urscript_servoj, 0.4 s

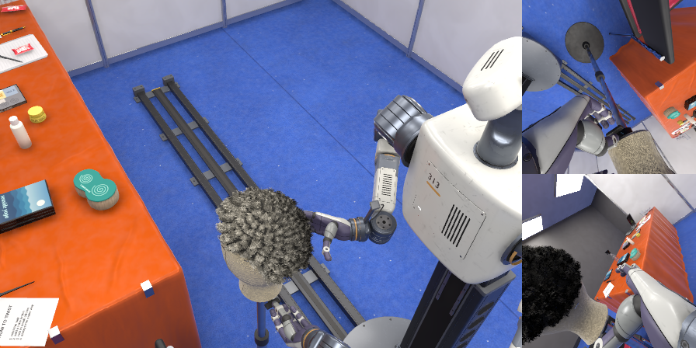R joints -38 35 -38 129 85 75 12, 316 -231 1028, 98 21 0, 21 -98 0, 96, tips 15 -37 106, 21 130 107, 4 130 108, -13 131 105, -30 123 86. L joints 47 27 -83 96 -103 32 -34, 448 -125 955, 5 -100 1, -1 1 100, 17, tips 15 -31 124, 21 -63 125, 4 -63 125, -12 -64 122, -28 -66 109. Torso joints 830. Base. Camera 755 387 2113, -31 -59 -74, -88 48 -1
servoj([-0.6703, 0.6040, -0.6619, 2.2451, 1.4882, 1.3046, 0.2020]) # right
rq_move(0) # right
set_thumb([0.015, -0.037, 0.106]) # right
set_index([0.021, 0.130, 0.107]) # right
set_middle([0.004, 0.130, 0.108]) # right
set_ring([-0.013, 0.131, 0.105]) # right
set_little([-0.030, 0.123, 0.086]) # right
servoj([0.8219, 0.4630, -1.4474, 1.6721, -1.7955, 0.5616, -0.5912]) # left
rq_move(209) # left
set_thumb([0.015, -0.031, 0.124]) # left
set_index([0.021, -0.063, 0.125]) # left
set_middle([0.004, -0.063, 0.125]) # left
set_ring([-0.012, -0.064, 0.122]) # left
set_little([-0.028, -0.066, 0.109]) # left
set_torso([0.830])
set_base([0.000, 0.000, 0.0000])

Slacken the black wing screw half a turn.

servoj([-0.6701, 0.6049, -0.6616, 2.2450, 1.4888, 1.3040, 0.2024]) # right
set_thumb([0.015, -0.036, 0.106]) # right
set_middle([0.004, 0.131, 0.108]) # right
set_ring([-0.013, 0.130, 0.105]) # right
set_little([-0.030, 0.124, 0.084]) # right
servoj([0.8223, 0.4458, -1.4487, 1.6630, -1.8110, 0.5636, -0.5748]) # left
rq_move(214) # left
set_thumb([0.015, -0.033, 0.124]) # left
set_index([0.021, -0.061, 0.125]) # left
set_middle([0.004, -0.061, 0.125]) # left
set_ring([-0.012, -0.062, 0.122]) # left
set_little([-0.027, -0.063, 0.109]) # left
set_base([0.000, 0.000, 0.0001])
